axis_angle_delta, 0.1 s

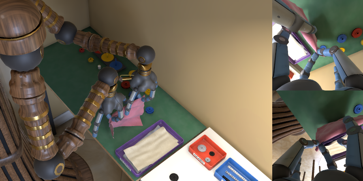R 391 -133 929, 2 1 -100, 51 -86 0, 1, tips 0 -6 175, 116 0 177, 2 15 174, -115 0 177. L 573 -83 929, -3 -2 -100, -48 88 0, 0, tips 0 11 175, 115 0 177, 0 -8 173, -115 0 177. Base. Camera 47 -1104 2297, 29 59 -75, 91 -41 3

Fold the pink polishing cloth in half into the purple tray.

right position: 0.1 -0.5 -1.4; rotation: 0.92 -0.36 0.14 0.2; gripper: 0.0; thumb: 0.0 0.4 -0.3; index: 0.0 0.0 0.0; middle: -0.2 -0.8 -0.4; ring: 0.0 0.0 0.0
left position: 0.1 -0.6 -1.4; rotation: 0.46 -0.83 -0.31 0.1; thumb: 0.0 -0.5 -0.3; index: 0.0 0.0 0.0; middle: 0.0 0.7 -0.4; ring: 0.0 0.0 0.0
base: 0.0 0.0 0.0
